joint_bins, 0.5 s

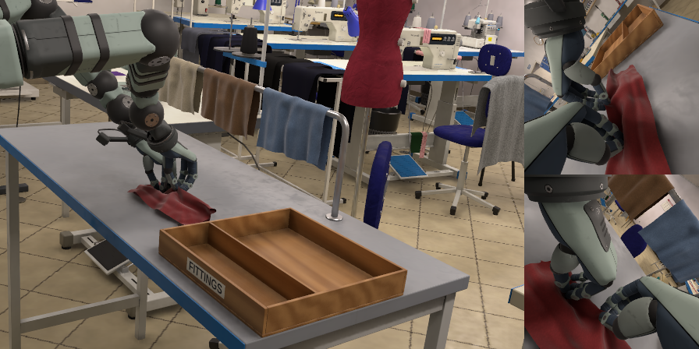R joints 101 9 57 90 48 25 -19, 559 -22 867, 0 0 -100, 99 12 0, 0, tips 13 37 102, 18 48 104, 3 47 104, -11 44 102. L joints 102 18 34 86 -6 -5 -74, 551 37 843, 5 -12 -99, -49 86 -13, 0, tips 12 -36 103, 17 -45 105, 3 -46 105, -10 -40 102. Torso joints 749. Base. Camera -175 -1245 1354, 59 75 -30, 80 -60 9

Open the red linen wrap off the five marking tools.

129 128 128 128 129 127 129 0 128 128 128 128 128 128 128 128 128 128 128 128 128 128 128 128 128 128 128 2 128 128 128 128 128 128 128 128 128 128 128 128 128 128 128 128
